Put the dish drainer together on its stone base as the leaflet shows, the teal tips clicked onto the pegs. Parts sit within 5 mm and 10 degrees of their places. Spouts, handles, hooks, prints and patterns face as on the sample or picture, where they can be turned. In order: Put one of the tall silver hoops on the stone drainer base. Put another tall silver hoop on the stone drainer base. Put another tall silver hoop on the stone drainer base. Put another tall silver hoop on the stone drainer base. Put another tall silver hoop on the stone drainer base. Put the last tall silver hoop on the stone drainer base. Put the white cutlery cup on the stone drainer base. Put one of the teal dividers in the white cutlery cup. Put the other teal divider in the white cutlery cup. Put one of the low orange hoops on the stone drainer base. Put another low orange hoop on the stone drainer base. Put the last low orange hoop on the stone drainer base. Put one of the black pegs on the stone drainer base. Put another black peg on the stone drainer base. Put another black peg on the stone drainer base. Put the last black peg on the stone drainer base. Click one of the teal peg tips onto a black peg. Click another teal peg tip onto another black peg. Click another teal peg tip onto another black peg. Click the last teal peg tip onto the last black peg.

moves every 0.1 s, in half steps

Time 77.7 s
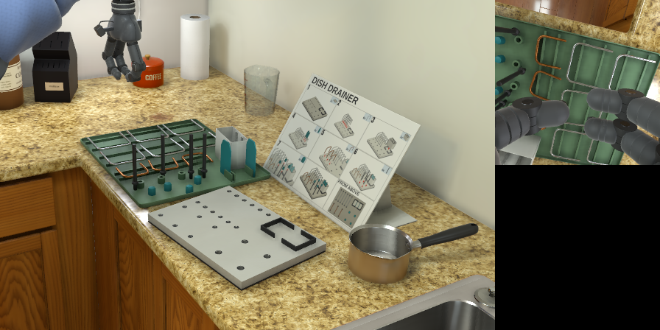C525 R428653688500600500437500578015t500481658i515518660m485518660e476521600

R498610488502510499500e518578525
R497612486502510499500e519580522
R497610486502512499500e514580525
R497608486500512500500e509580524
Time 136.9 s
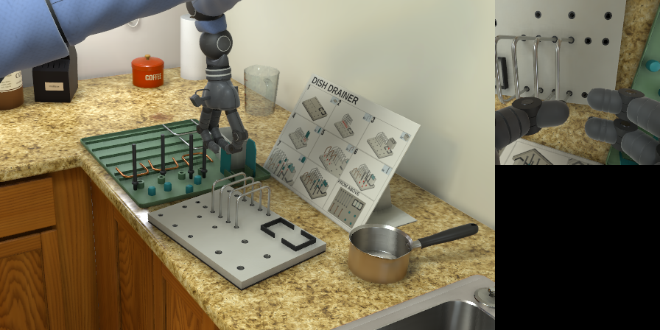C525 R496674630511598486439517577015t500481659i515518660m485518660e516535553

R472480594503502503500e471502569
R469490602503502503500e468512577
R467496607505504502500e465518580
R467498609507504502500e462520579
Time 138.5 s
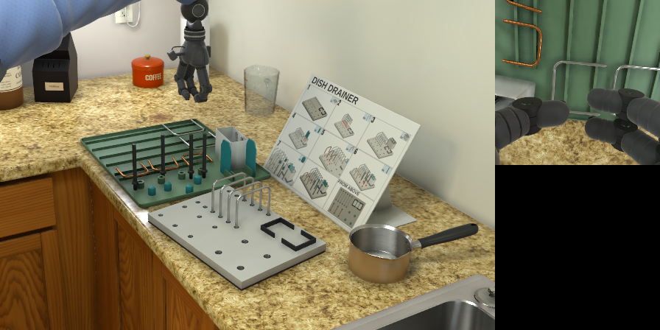C525 R471677724500600497447503585015t500481659i515518660m485518660e468554618

R475556578506502500500
R480570566506502500500
R488578546
R490578530
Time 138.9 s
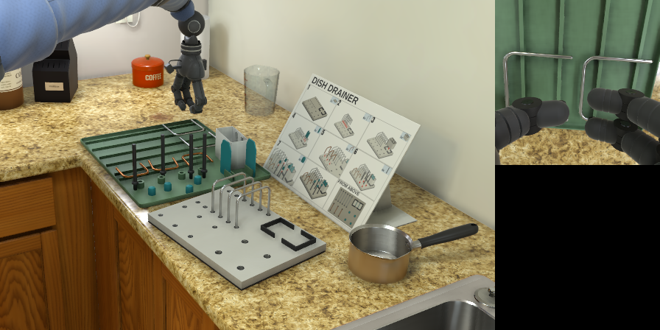C525 R467692737499600499448501585015t500481659i515518660m485518660e452571630

R495568515
R496552506504502499500
R497534499
R499518496
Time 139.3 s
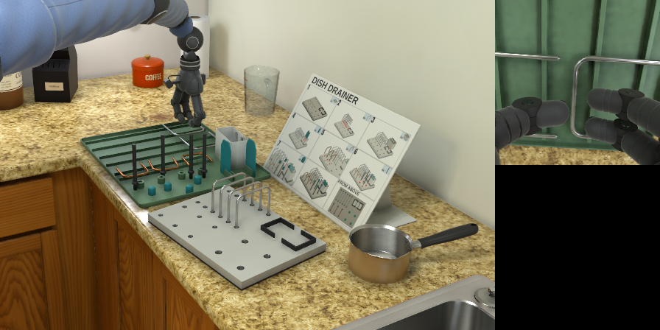C525 R466702739499600500449500586015t500481659i515518660m485518660e446582633

hold
R498500494
hold
hold
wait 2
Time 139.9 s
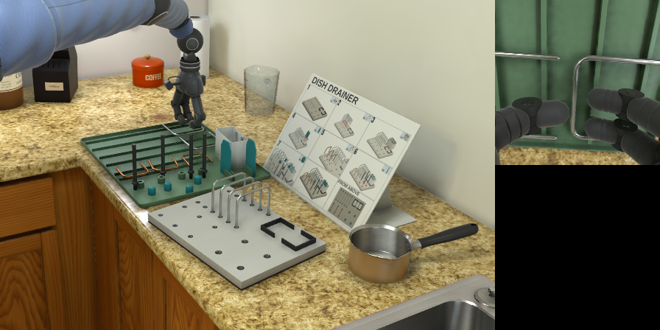C525 R467703739500600500449500586015t500481659i515518660m485518660e447583633

R498498494
R497498493
hold
hold
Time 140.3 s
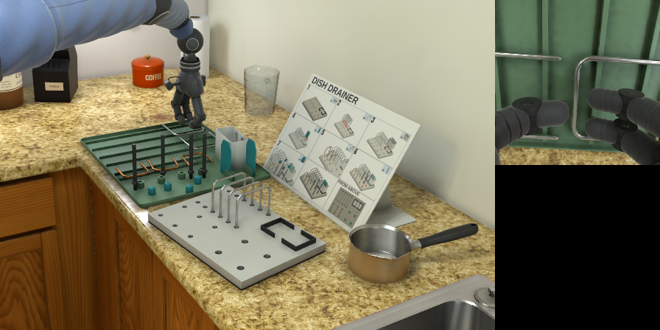C525 R467703738500600500449500586015t500481659i515518660m485518660e447582632

hold
R498506494
R498516494e473528513
R499522496e469534514
R499520496e470536512
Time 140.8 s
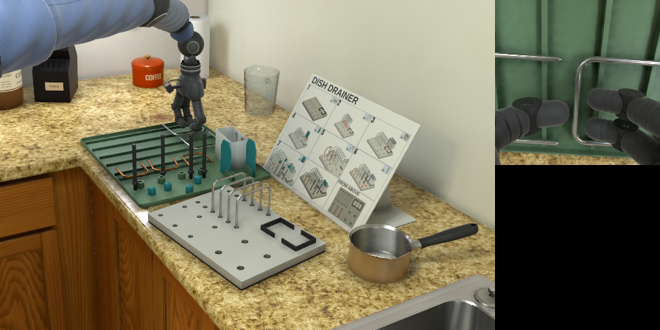C525 R467705738500600500449500586015t500481659i515518660m485518660e446584633

R496518495e476536509
R499508496t500506500i500496500m500496500e478528509
R496508495i500495500m500495500e478526511
R496504495t500506500i500495500m500495500e480522510
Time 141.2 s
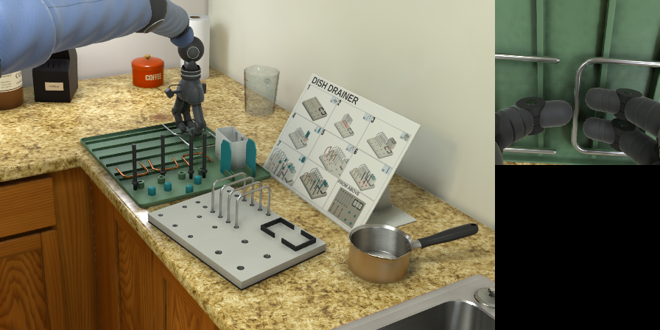C525 R467709738500600500449500586010t500484659i515516660m485516660e444587633

R496502495t500504500i500495500m500495500e482522509
R498502494t500503500i500495500m500495500e481522507
Rt500498500i500495500m500495500e481522505
Rt500499499i500500499m500500499e481518507
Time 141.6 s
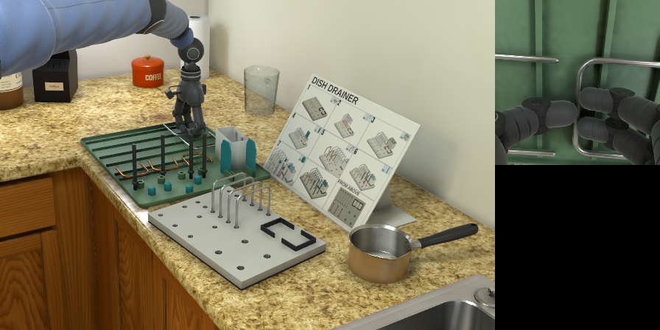C525 R467710738500600500449500586000t500488659i515510661m485510660e444588633

Rt500502498i500500499m500500499
Ri500499499m500500499
Rm500499499
Rt500502499m500498499
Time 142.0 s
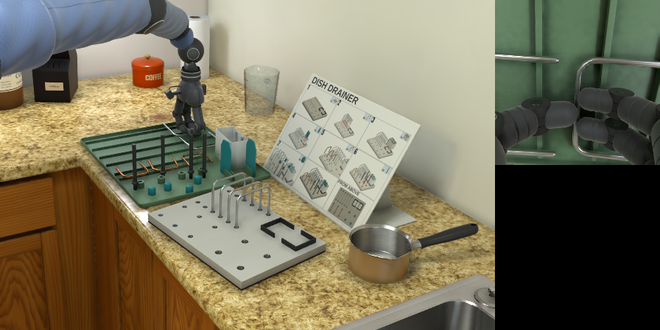C525 R467710738500600500449500586000t500488658i515510660m485510659e444588633

Rt500503499i500498499
R496490495
R496480495
R497466493
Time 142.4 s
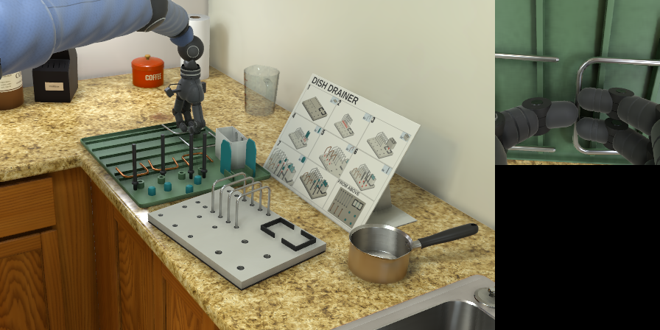C525 R467707738500600500449500586000t500489658i515510660m485510659e445586633

R497454493
R498438494
R498428494498500501500
R499416492
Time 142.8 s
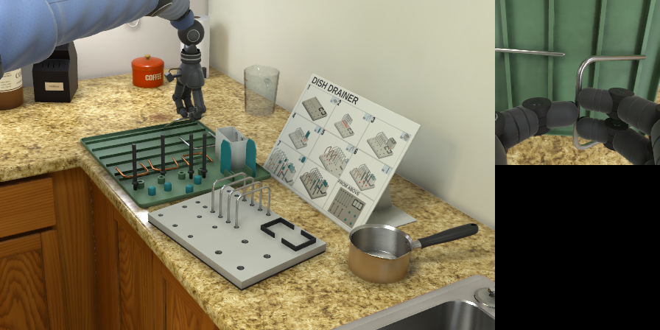C525 R467694738500600500449500586000t500489658i515510660m485510660e449577632

R496410489
R502404482497500499500e506436493
R503404473
R506404459495498498500
